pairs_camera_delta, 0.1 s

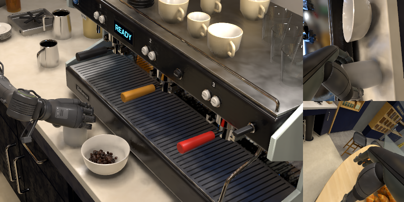R -1049 43 1053, -4 83 55, 65 44 -62, 114, tips 18 -13 147, 25 124 148, 5 125 149, -15 125 145, -33 123 122. L -253 72 1663, 4 14 99, -99 -9 5, 66, tips 18 -14 148, 25 -100 149, 5 -95 149, -15 -92 145, -33 -106 130. Camera 1041, 4 -84 -55

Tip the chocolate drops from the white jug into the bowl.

R: position x=+0 y=+0 z=+0 rotation rx=-0.1 ry=+0.0 rz=+0.0 | L: position x=+0 y=+1 z=+2 rotation rx=-0.1 ry=+0.1 rz=+0.0 grip=+1 thumb thumb_x=+0 thumb_y=+1 thumb_z=+0 index index_x=+0 index_y=-1 index_z=+0 middle middle_x=+0 middle_y=-1 middle_z=+0 ring ring_x=+0 ring_y=+0 ring_z=+0 little little_x=+0 little_y=+0 little_z=+0
